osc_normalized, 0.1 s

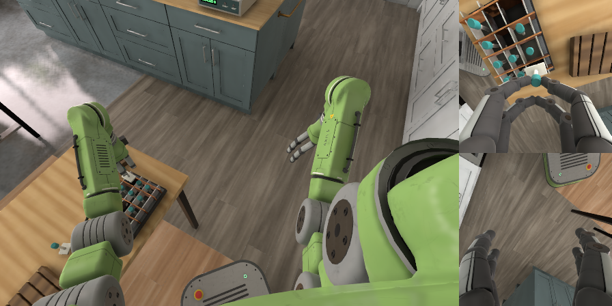R 384 -414 973, 0 0 -100, 19 98 0, 126, tips 18 -74 147, 18 74 147, -18 74 147, -18 -74 147. L 582 199 901, 0 0 -100, 93 36 0, 11, tips 18 14 146, 18 -13 146, -18 -5 143, -18 5 143. Base. Camera 99 -23 1594, 51 -17 -85, -32 -95 0

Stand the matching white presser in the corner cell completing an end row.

[0.000, 0.000, 0.000, 0.000, 0.000, 0.000, -1.00, 0.000, 0.000, 0.000, 0.000, 0.000, 0.000, 0.000, 0.000, 0.000, 0.000, 0.000, 0.000, 0.000, -0.001, -0.005, 0.000, 0.000, 0.000, 1.00, 0.000, 0.000, 0.000, 0.000, 0.000, 0.000, 0.000, 0.000, 0.000, 0.000, 0.000, 0.000, 0.000, 0.000, 0.000]
